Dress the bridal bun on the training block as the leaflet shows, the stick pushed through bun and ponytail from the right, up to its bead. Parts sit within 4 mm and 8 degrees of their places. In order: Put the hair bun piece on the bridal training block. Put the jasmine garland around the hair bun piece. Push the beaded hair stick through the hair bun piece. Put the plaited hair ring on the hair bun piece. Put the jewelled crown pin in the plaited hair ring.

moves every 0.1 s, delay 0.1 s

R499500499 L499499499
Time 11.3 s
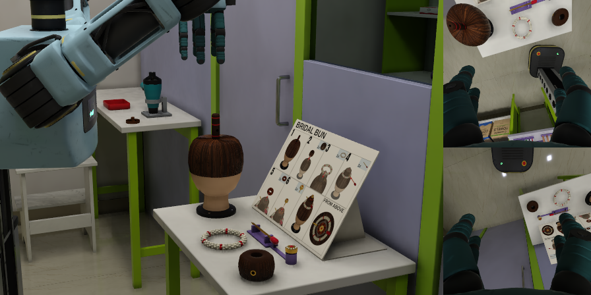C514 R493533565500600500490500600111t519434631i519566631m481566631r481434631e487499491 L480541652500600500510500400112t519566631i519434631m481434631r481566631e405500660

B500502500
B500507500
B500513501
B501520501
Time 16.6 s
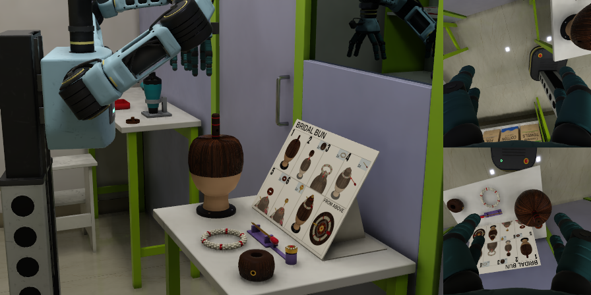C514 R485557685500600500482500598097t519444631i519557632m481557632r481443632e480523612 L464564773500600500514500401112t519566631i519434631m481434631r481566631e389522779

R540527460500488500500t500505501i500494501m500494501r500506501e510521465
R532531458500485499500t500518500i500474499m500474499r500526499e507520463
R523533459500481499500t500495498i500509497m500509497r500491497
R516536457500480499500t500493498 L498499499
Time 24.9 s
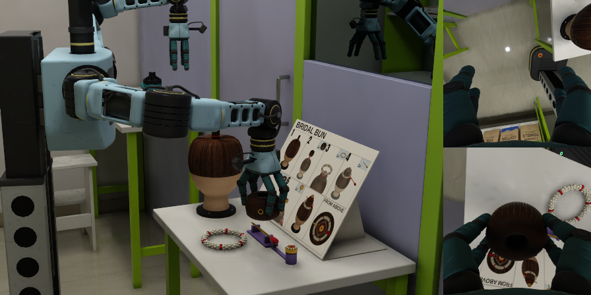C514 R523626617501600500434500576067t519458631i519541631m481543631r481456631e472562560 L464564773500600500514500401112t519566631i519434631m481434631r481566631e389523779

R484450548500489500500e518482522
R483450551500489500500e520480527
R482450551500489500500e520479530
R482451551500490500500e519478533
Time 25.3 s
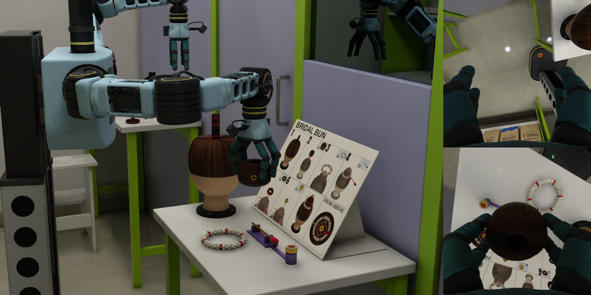C514 R518610632501600500426501567067t519458631i519541631m481543631r481456631e477557566 L464564773500600500514500401112t519566631i519434631m481434631r481566631e389522779

R482450551500490500500e518477536
R482451551500489501500e517477540
R482452552501489501500e515476543
R481456554501488500500
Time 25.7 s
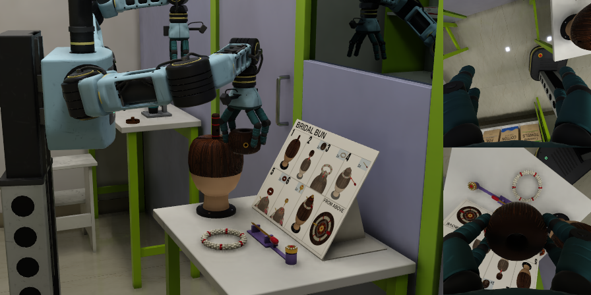C514 R513594649500600499418501558067t519458631i519541631m481543631r481456631e483549578 L464564773500600500514500401112t519566631i519434631m481434631r481566631e389523779

R480460556501488500500
R479466560500488500500
R478474563500489500500
R477483566501489500500e502486560
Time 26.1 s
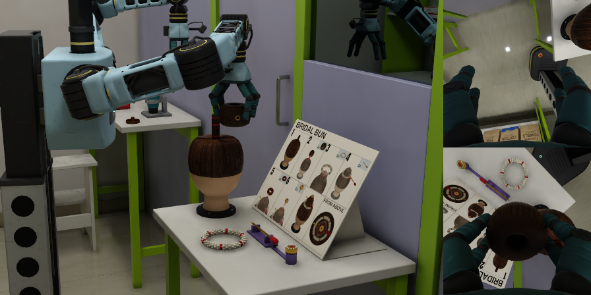C514 R506581668500600499412501547067t519458631i519541631m481543631r481456631e487542593 L464564773500600500514500401112t519566631i519434631m481434631r481566631e389523779

R477491567501489500500
R477497566501490500500
R478502563501490500500
R481504554501492499500
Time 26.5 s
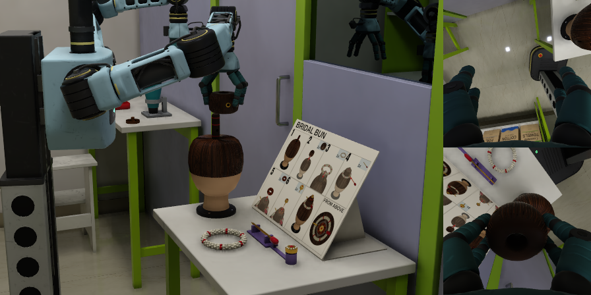C514 R499578690500600499407500536067t519458631i519541631m481543631r481456631e487539614 L464564773500600500514500401112t519566631i519434631m481434631r481566631e389522779

R486505541501494499500
R491503526501496499500
R495502513
hold
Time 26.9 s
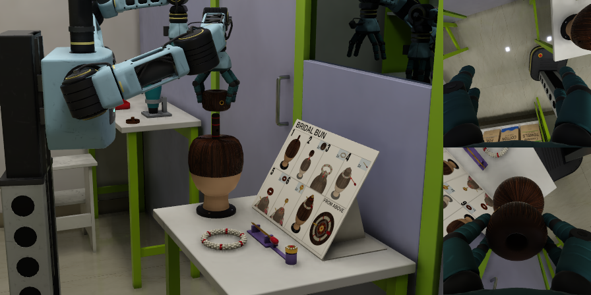C514 R495580704500600499404501529067t519458631i519541631m481543631r481456631e484539629 L464564773500600500514500401112t519566631i519434631m481434631r481566631e389522779

hold
R499500499501500500500
hold
hold
R499503499501500500500
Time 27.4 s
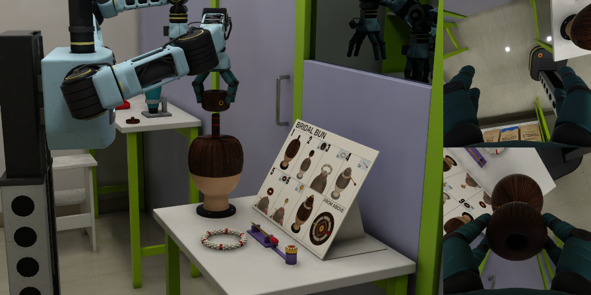C514 R494580704500600500404500529067t519458631i519541631m481543631r481456631e484540630 L464564773500600500514500401112t519566631i519434631m481434631r481566631e389522779

R499508499e501501499
R499513499
R499515499
R499518499
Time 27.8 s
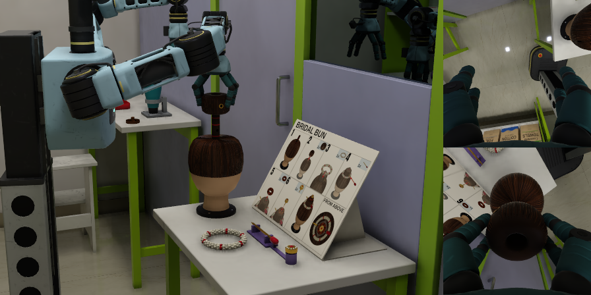C514 R494584704500600500404500529067t519458631i519541631m481543631r481456631e484541629 L464564773500600500514500401112t519566631i519434631m481434631r481566631e389522779

R499521499
R499526499
R499530499
R499531499
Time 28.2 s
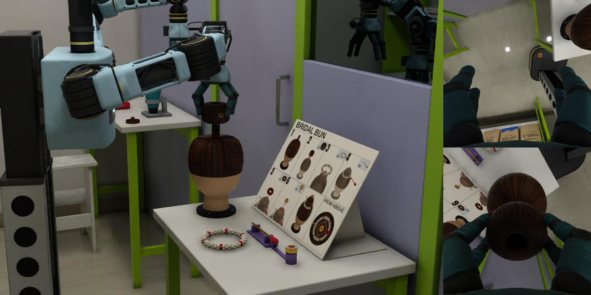C514 R494590704500600500404500529067t519458631i519541631m481543631r481456631e485543629 L464564773500600500514500401112t519566631i519434631m481434631r481566631e389522779

R499529499
R499523499e502509499
R499518499e501506500
R499511499
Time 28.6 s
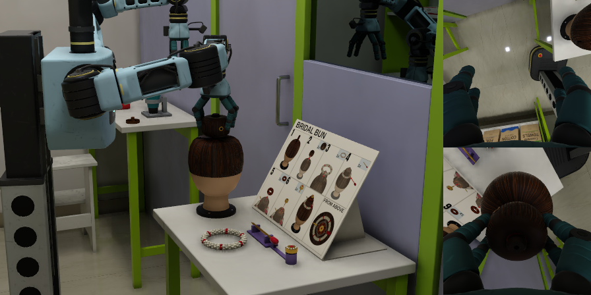C514 R494599704500600500404500529067t519458631i519541631m481543631r481456631e486548628 L464564773500600500514500401112t519566631i519434631m481434631r481566631e389522779

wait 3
Ri501478498m501477498r501524498
Rt500503501i501489501m501487501r501515501
Rt500481499i500515501m500513501r500489501
Rt500461491i500540491m500538491r500463491
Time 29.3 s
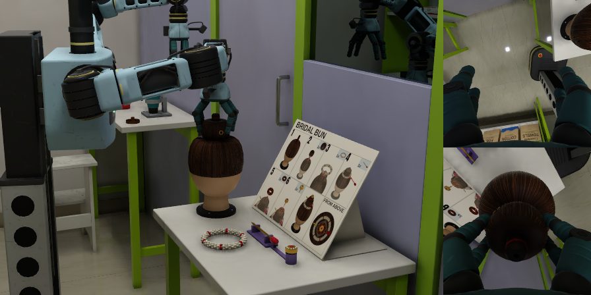C514 R494601704500600500404500529067t519458631i519542632m481543631r481456631e487548628 L464564773500600500514500401112t519566631i519434631m481434631r481566631e389523779

Rt500453483i500544487m500543487r500458486
Rt500465483i500538483m500538483r500463483
Ri500522486m500522486
Rt500493494i500513490m500513490r500487491
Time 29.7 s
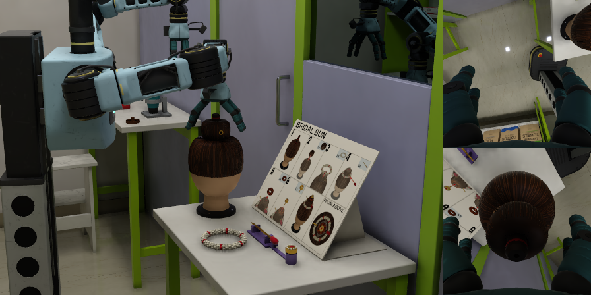C514 R495602704500600500404500529111t519412619i519581623m481582623r481419622e487548628 L464564773500600500514500401112t519566631i519434631m481434631r481566631e389523779

hold
R499498499t500506504i500494504m500495503r500508505
R499491499t500513508i500487508m500487508r500512507
R499482498
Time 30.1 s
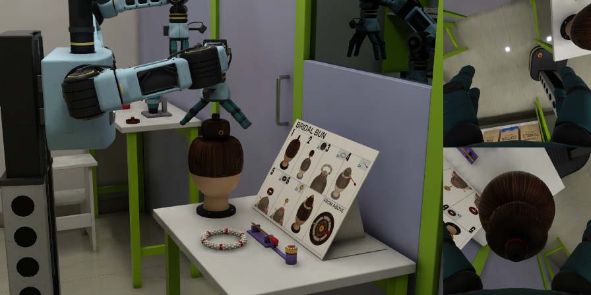C514 R494601704500600500404500529111t519407614i519592615m481593614r481408615e487548628 L464564773500600500514500401112t519566631i519434631m481434631r481566631e389523779

R499470495t500512507i500488507m500489506r500510505
R500462488t500507505i500494504m500493504r500506504
R501469471t500505503i500494503m500494503r500506504e503485475
R502483454500499500500t500503503i500496503m500496503e507492457
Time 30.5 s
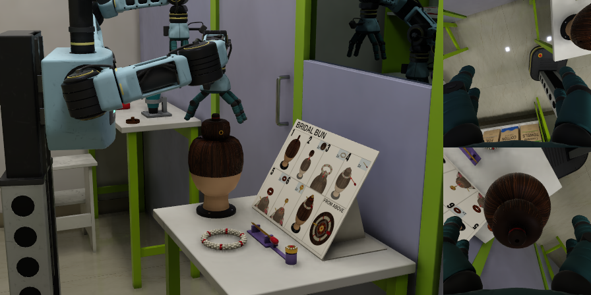C514 R494594703500600501404500529111t519422624i519578624m481579623r481421623e486545627 L464564773500600500514500401112t519566631i519434631m481434631r481566631e389523779

R503501441t500503502m500496503r500504503e509501444
R503515437t500501500i500500501m500500501r500501501e507508440
R503529439499499501500t500509504i500489505m500489505r500512506e504515442
R502539444499498501500t500501501i500499501m500498501r500501501e501519447
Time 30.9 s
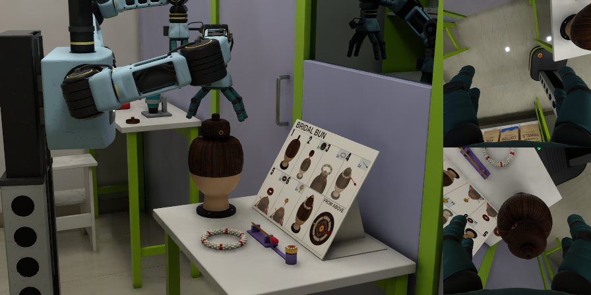C514 R496591688501600501404500528111t519426626i519575626m481575626r481425626e489544611 L464564773500600500514500401112t519566631i519434631m481434631r481566631e389522779

R501547450
R501552455499498501500m500503499r500496498
R501555458
R501557460
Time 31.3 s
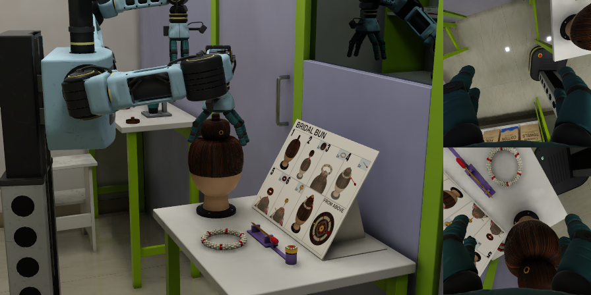C514 R497607669500600501403500526111t519427627i519573627m481573627r481427627e489553591 L464564773500600500514500401112t519566631i519434631m481434631r481566631e389523779

R500558461500499500500
R500558462500498500500e490522469
R500557462
R500556462
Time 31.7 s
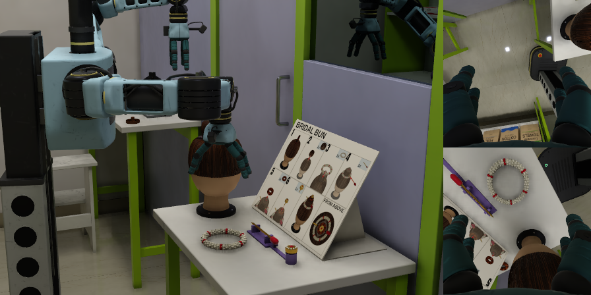C514 R498624658500600501403499525111t519427627i519574627m481574627r481426627e486560583 L464564773500600500514500401112t519566631i519434631m481434631r481566631e389523779

R501554464500499500500
R500549467
R500539473500499499500
R500528480499499499500
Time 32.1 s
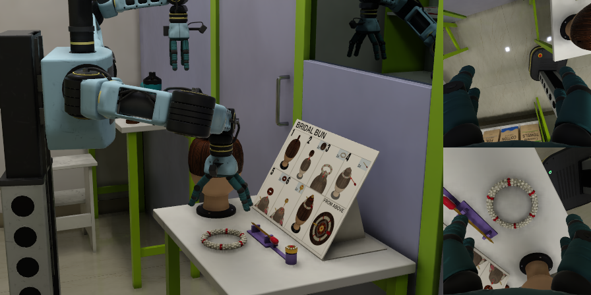C514 R498642647499600501403499523111t519427627i519574627m481574627r481426627e482566575 L464564773500600500514500401112t519566631i519434631m481434631r481566631e389523779

R500516489
R499508494
hold
hold
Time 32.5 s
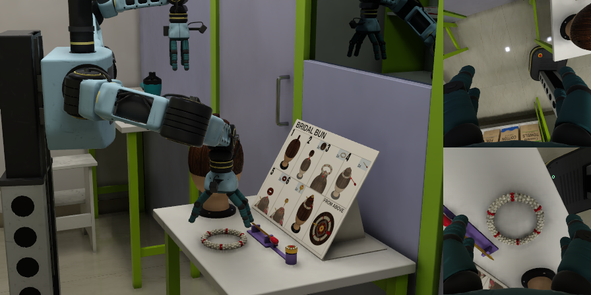C514 R499649642500600500403500522111t519427627i519574627m481574627r481426627e480569572 L464564773500600500514500401112t519566631i519434631m481434631r481566631e389522779

hold
R501504503
R502509506
R504517510
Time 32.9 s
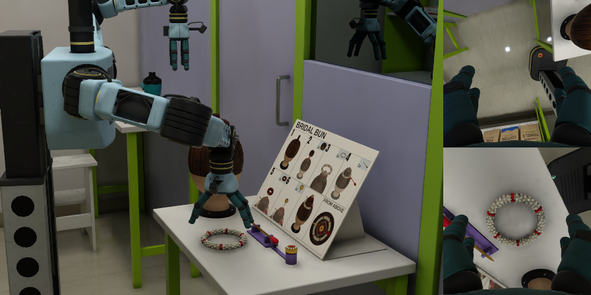C514 R499650642500600500403500522111t519427627i519574627m481574627r481426627e481569572 L464564773500600500514500401112t519566631i519434631m481434631r481566631e389522779

R504522510
R503524508
R502524505e504509511
R500522502
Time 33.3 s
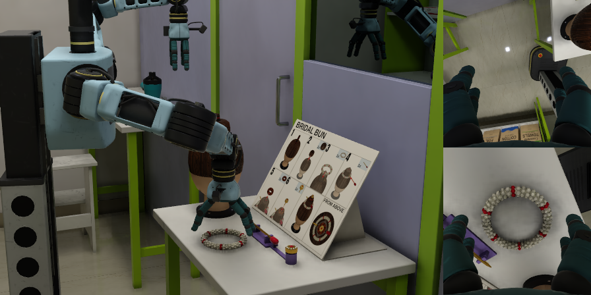C514 R500657646500600500403500522111t519427627i519574627m481574627r481426627e482573576 L464564773500600500514500401112t519566631i519434631m481434631r481566631e389522779

R499518500
R499511500
hold
hold
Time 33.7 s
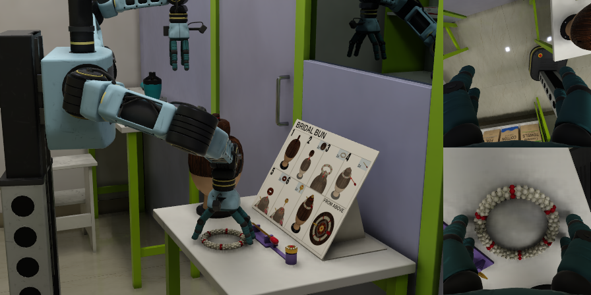C514 R500662646500600500403500522111t519427627i519574627m481574627r481426627e483575579 L464564773500600500514500401112t519566631i519434631m481434631r481566631e389522779

hold
R499500499
hold
Rt500512504i500488504m500488504r500512504
Rt500505502i500492503m500494502r500506502
Rt500505503i500494503m500496503r500504503
Rt500506502i500500501m500492503r500508503
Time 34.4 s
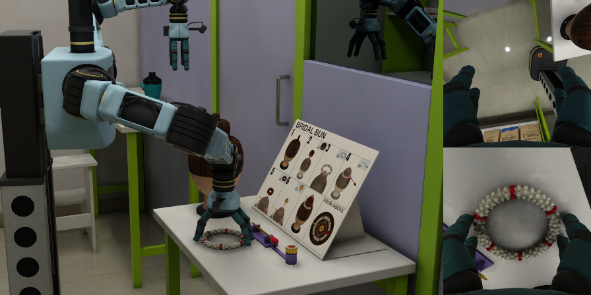C514 R500663646500600500403500522111t519433630i519568629m481568629r481433629e483575579 L464564773500600500514500401112t519566631i519434631m481434631r481566631e389522779

Rt500512503i500492503m500483504r500517504
Rt500517504i500482505m500475505r500525505
Rt500517503i500476506m500470505r500526504
Ri500476506
Rm500471505
R500499499
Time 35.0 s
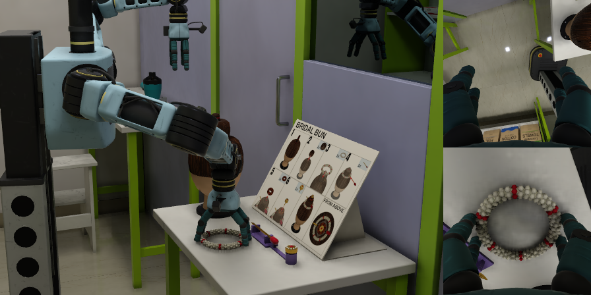C514 R500663646500600500403500522111t519437631i519567630m481566630r481437631e483575579 L464564773500600500514500401112t519566631i519434631m481434631r481566631e389522779

R500494499
R500486499i500480505m500472505r500523504
R499476500t499514503i500481505m500473505r500522504
R499468500t499513503i500482505m500474505r500521504
R499462500m500475505r500520504
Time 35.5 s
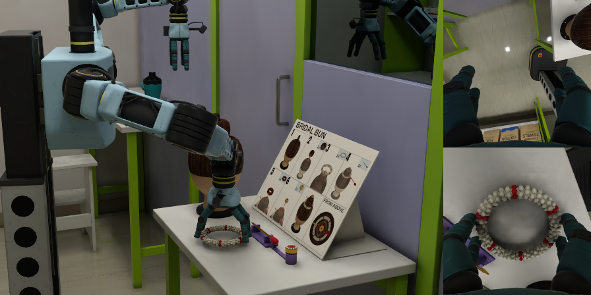C514 R500659646500600500403500522111t519437631i519567630m481566630r481437631e483574578 L464564773500600500514500401112t519566631i519434631m481434631r481566631e389522779

R498459501500499500500t499514503i500478505m500473505r500522504
R497457503500498500500t499515503i500476505m500471505r500523504
R495453505500495500500i500480505e501477497
R494446508500493501500t499514503i500482505m500473505r500521504
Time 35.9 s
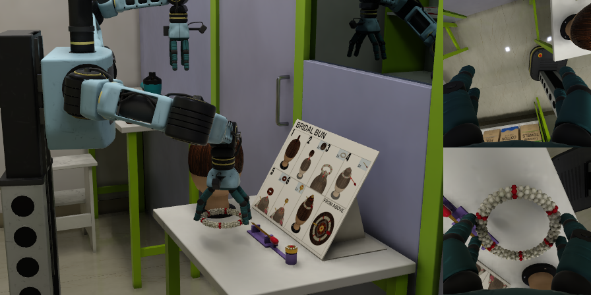C514 R500646646500600500402500522111t519437630i519567630m481566630r481436631e483569575 L464564773500600500514500401112t519566631i519434631m481434631r481566631e389522779

R492439510500491501500t499513503i500483505m500475505r500520504
R491434512500491501500t499512503i500485505m500476505r500519504
R490432512500491500500m500477505r500517504
R490431512500490500500t499511503i500486504
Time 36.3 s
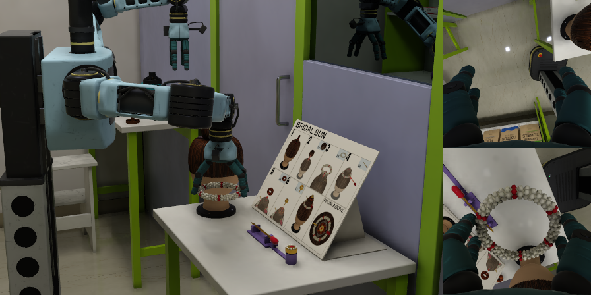C514 R498628650500600501401500513111t519437630i519567630m481566630r481436630e483560575 L464564773500600500514500401112t519566631i519434631m481434631r481566631e389523779

R490431512500490500500i500484505m500478505e502471511
R490431515500490501500t499515503i500478505m500472505r500522504e503470515
R491432519500489501500e504470520
R492437528500488500500t499514503i500480505m500473505r500521504e506470530
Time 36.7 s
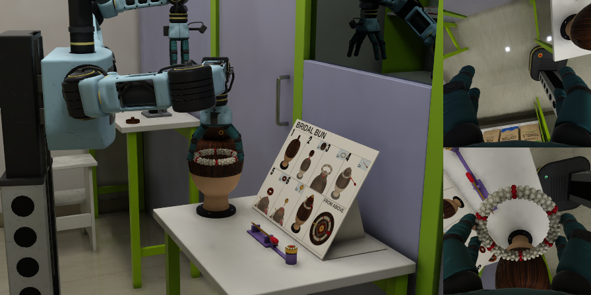C514 R495606654500600501400500503111t519437630i519567630m481566630r481436630e483551578 L464564773500600500514500401112t519566631i519434631m481434631r481566631e389523779

R494445539500488500500i500483505m500474505r500520504e508472540
R496457550500488500500t499512503i501485504m501476505r501518504
R498470560500489500500t499511503i501486504m501477505r501517504
R500484566500489500500i501487504m501478505r501516504
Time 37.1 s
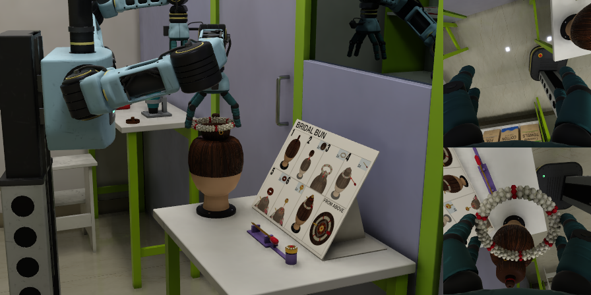C514 R493587665500600500401500490111t519437630i519567630m481566630r481436630e486542590 L464564773500600500514500401112t519566631i519434631m481434631r481566631e389523779

R502494569501490500500r501515504
R503501568501490500500t499511503m501479505e499499568
R503504565501491500500i501485505m501478505e494501566
R502505555501493499500e491501556
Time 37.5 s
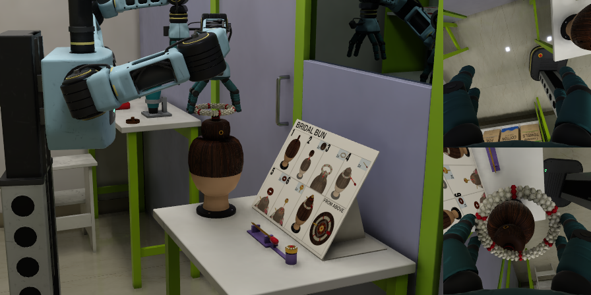C514 R494583687499600499402499478111t519436630i519567630m481566630r481436630e487540612 L464564773500600500514500401112t519566631i519434631m481434631r481566631e389523779

R501504542501495499500i501484505m501477505r501517504e491502543
R501503527502496499500
R501502514t499513504i501483505m501475505r501519504
R501501505501499499500
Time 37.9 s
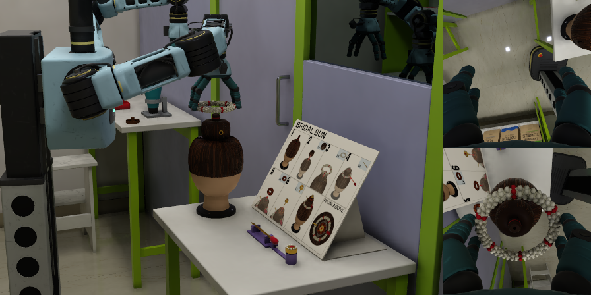C514 R494584703499600499404499471111t519436630i519567630m481566630r481436630e485540627 L464564773500600500514500401112t519566631i519434631m481434631r481566631e389522779

Ri501482505
Rt499515503i501479505m501472505r501522504
Rt499516503i501478505m501470505r501523504
R499500499r501524504
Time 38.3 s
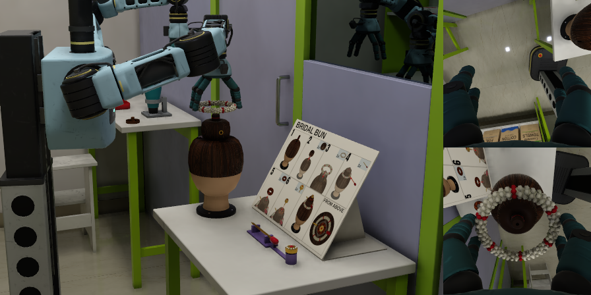C514 R495585704500600500405500470111t519437631i519566631m481566630r481436630e484540629 L464564773500600500514500401112t519566631i519434631m481434631r481566631e389522779

R498504500i501479505
R498510501i501481505m501471505r501522504
R498519501t499514503i501482504m501472505r501520504
R499527500i501484504m501473505r501519504
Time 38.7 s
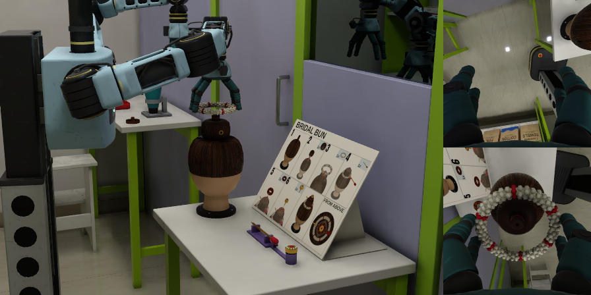C514 R495587705500600500405500470111t519437630i519567630m481566630r481436630e484541629 L464564773500600500514500401112t519566631i519434631m481434631r481566631e389522779

R499532499t499513503m501474505r501518504
R499533499t499512503i501485504m501475505r501517504
R499533499i501486504m501476505r501516504e503513499
R499531499t499511503i501487504m501477505
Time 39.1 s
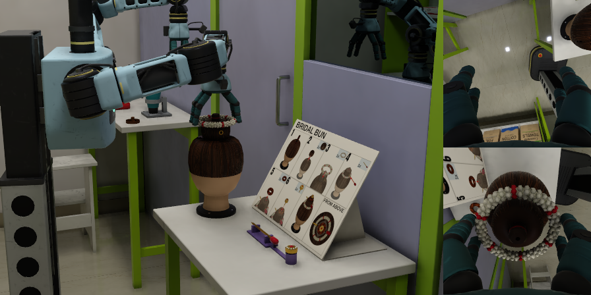C514 R495597705500600500405500470111t519437630i519567630m481566630r481436630e486546629 L464564773500600500514500401112t519566631i519434631m481434631r481566631e389522779

R499525499m501477505r501515504
R499519499i501487504r501515504
R499512498i501485505m501477505
Ri501485505m501476505r501516504
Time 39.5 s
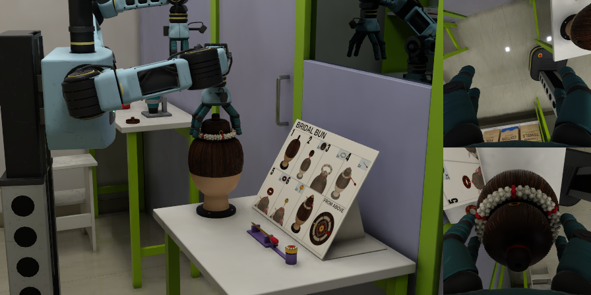C514 R495605705500600500405500470111t519436630i519567630m481566630r481436630e487549629 L464564773500600500514500401112t519566631i519434631m481434631r481566631e389523779

Rt499512503m501476505r501517504
Rt499513503i501484504m501475505r501518504
Ri501483504m501474505
Rm501474505r501519504
Rt500507502i500492503m500487504r500509503
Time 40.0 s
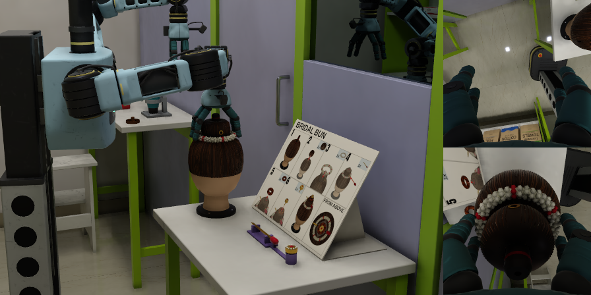C514 R495606705500600500405500470111t519436630i519566630m481566630r481436630e487550628 L464564773500600500514500401112t519566631i519434631m481434631r481566631e389523779

Rt500500501i500501500m500501500r500499500
Rt500498500i500502500m500502500r500498500
Rt500496500i500504498m500504499r500496499
Rt500490496i500509495m500509496r500491496
Rt500490496i500509495r500491496
Rt499494497i500504498m500505497r500494497
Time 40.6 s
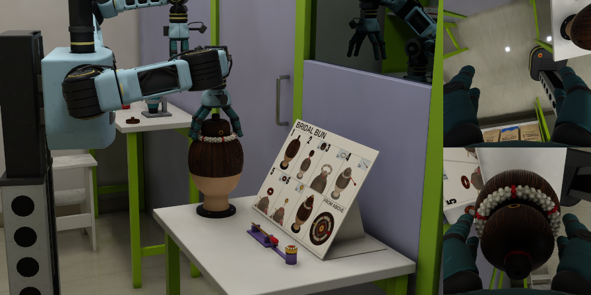C514 R495606705500600500405500470111t519431629i519571628m481570629r481431629e487550628 L464564773500600500514500401112t519566631i519434631m481434631r481566631e389523779

Rt499499499i500499500m500501499r500498499
Ri500498501m500499500
Rt500501500
R499495499
R499487499
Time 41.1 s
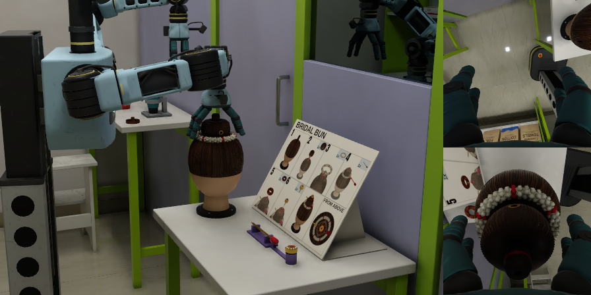C514 R495606705500600500405500470111t518426627i519574626m481574626r481425626e487550628 L464564773500600500514500401112t519566631i519434631m481434631r481566631e389523779

R499475499
R499463498
R502457490500499500500
R507457478500497500500e500481484
